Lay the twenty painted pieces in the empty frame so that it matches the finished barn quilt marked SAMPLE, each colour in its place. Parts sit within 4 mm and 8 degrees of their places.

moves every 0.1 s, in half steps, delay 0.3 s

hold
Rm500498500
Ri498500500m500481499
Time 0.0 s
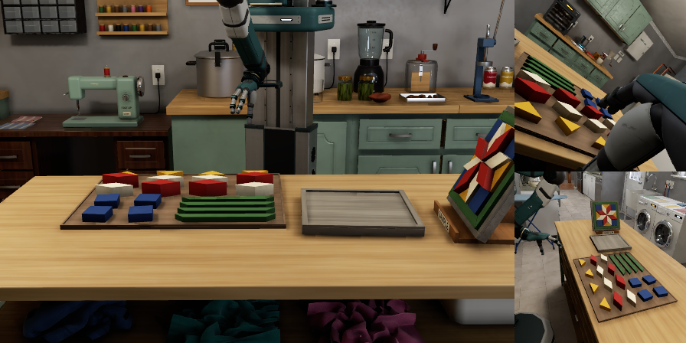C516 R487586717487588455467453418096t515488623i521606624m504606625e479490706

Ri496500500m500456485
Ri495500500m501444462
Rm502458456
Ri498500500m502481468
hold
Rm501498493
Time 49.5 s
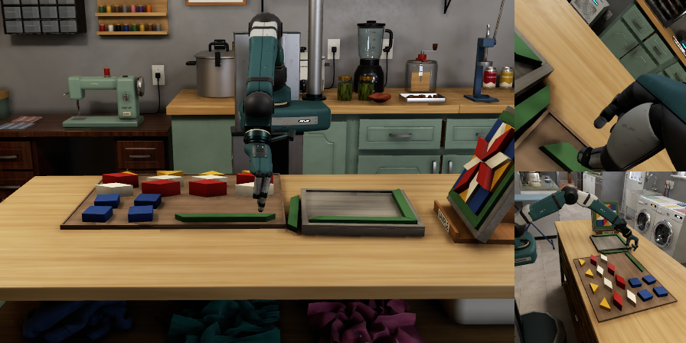C516 R498612579492600500502500400017t515524625i515570625m507543574e504517685

hold
hold
hold
R490508503
R480520508500502500500
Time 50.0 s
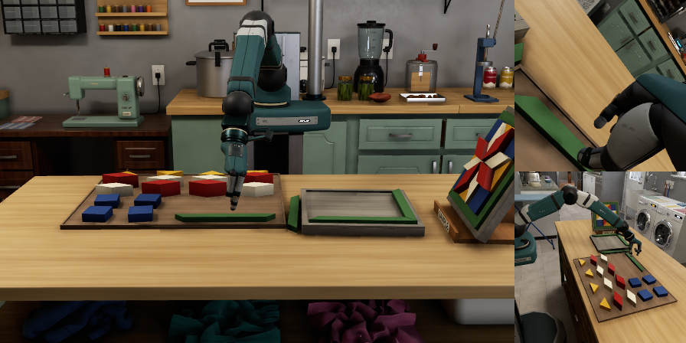C516 R485612581486599500503500400017t515524625i515570625m507543574e499516687

R476532508500504500500
R478536509500504500500
R485530505
R495518502
R500508500
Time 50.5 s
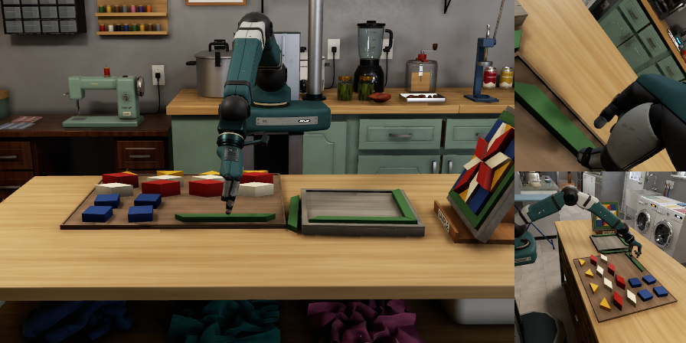C516 R481617583486599500501500400017t515524625i515570625m507543574e497519686

hold
R500500500
hold
Rt500506500i500495500
hold
Rt500506500i500494500
Rt500505500i500494500
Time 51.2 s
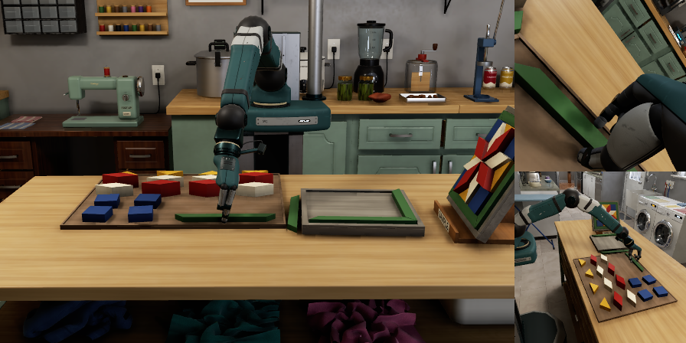C516 R479621583486599500500500400017t515524625i515570625m507543574e496520685

Rt500501500i500498500
Rt501504498i501495498m500500499
Rt501507498i501493498m500500497
hold
Rt501508498m500500497
Ri501493498m500500497
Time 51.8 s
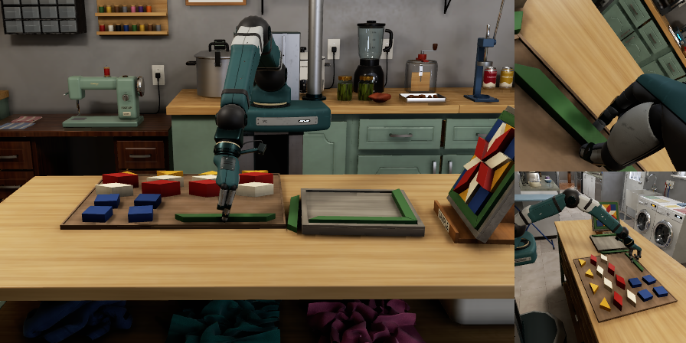C516 R479621583486599500500500400009t515529625i515564625m507543574e496520685

Rm500500497
R500498500t500507498m500500497
R500488500
R500474500m500500497
R503454503
R511436506499500497500
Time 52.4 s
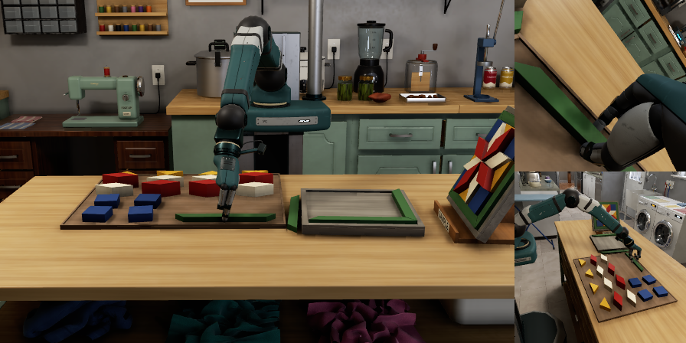C516 R479621583486599500500500400008t515530624i515564625m507543569e496520685

R531426515498502495500m500501498
R554428528499504491500
R582446543498504487500
R605464551497504484500
R615482557498504482500
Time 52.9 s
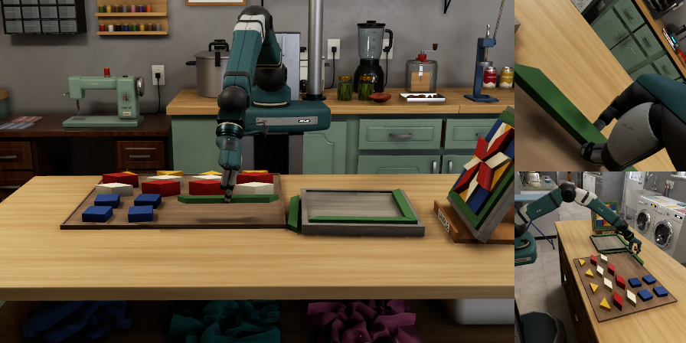C516 R484605586489599499499499400009t515530624i515564625m507544565e500508692

R619494560498504482500
R622500562499504480500
R625500560499502480500
R626500558501502481500
R625502560501500479500
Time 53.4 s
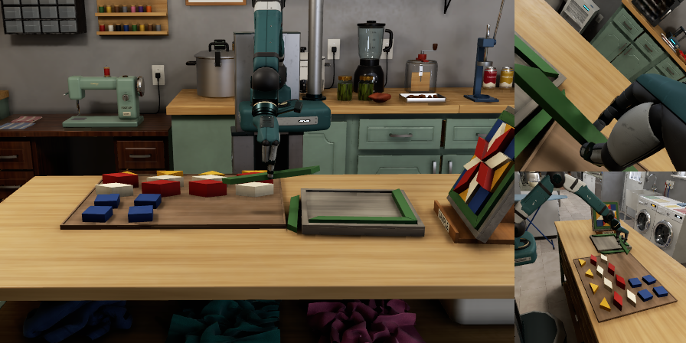C516 R513599601503600496495496400009t515530624i515564625m507544564e511494704

R623502560503500480500
R620502556502498482500
R604506548502498484500
R582512538503498486500
R553512524
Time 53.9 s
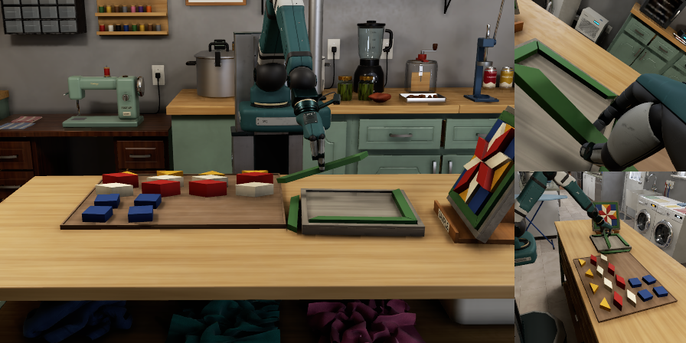C516 R543599615520598496493498400009t515530624i515564625m507544564e519489711

R528512512501500496500
R513508505
R506504502501500498500
hold
hold
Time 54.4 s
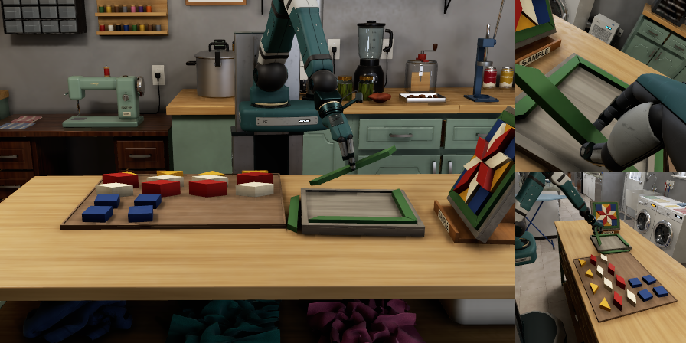C516 R561601624529596498494500400009t515530624i515564625m507544564e525489713

R500504500
R500512500
R500524500501502498500
R500534500
R499538502
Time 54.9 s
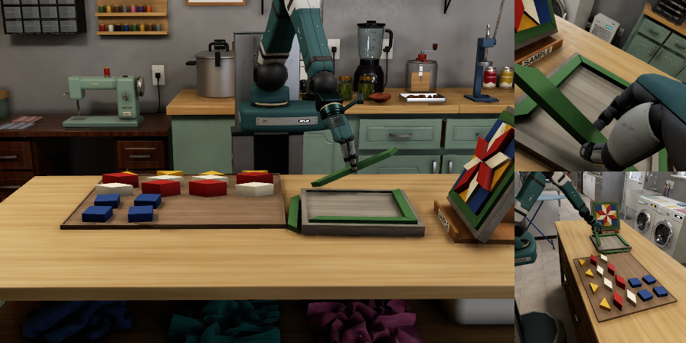C516 R562603624529596498494500400009t515530624i515564625m507544564e526490712

R498538499498500499500
R498536499
R500532500
R500520500
R500508500
